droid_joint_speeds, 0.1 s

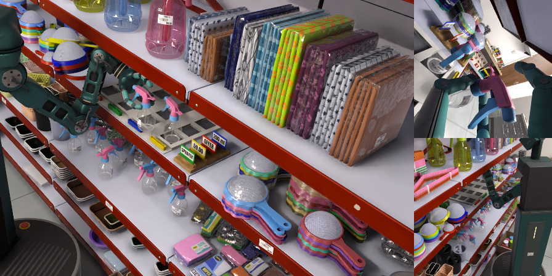R joints -56 36 126 -49 -108 90, 480 193 510, 76 -62 -22, -46 -74 49, 67, tips 0 -24 153, 63 37 152, -24 14 154. Torso joints 527. Base. Camera 940 -1126 1315, -14 82 -56, 96 25 12

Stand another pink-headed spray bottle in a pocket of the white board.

[-0.21, 0.44, -1.06, -0.12, 0.13, 0.77, 0.65, 0.000, 0.000, 0.000, 0.000, 0.000, 0.000, 0.000, 0.000, 0.000, 0.000, 0.000, 0.000, 0.00]
